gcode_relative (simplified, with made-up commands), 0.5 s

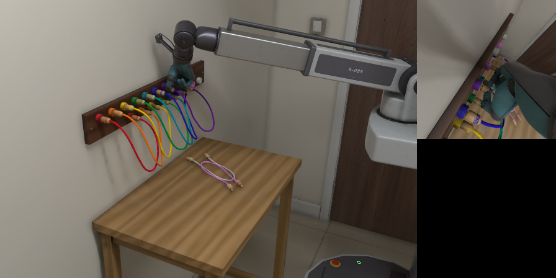R 791 276 310, 35 32 -88, -1 -94 -34, 0, tips 14 38 104, 19 60 103, 7 33 70, -8 29 64, -17 31 56. Base. Camera 91 1529 784, 37 -83 -42, -91 -41 1

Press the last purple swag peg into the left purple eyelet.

G91 G1 X0.5 Y-1.0 Z0.7
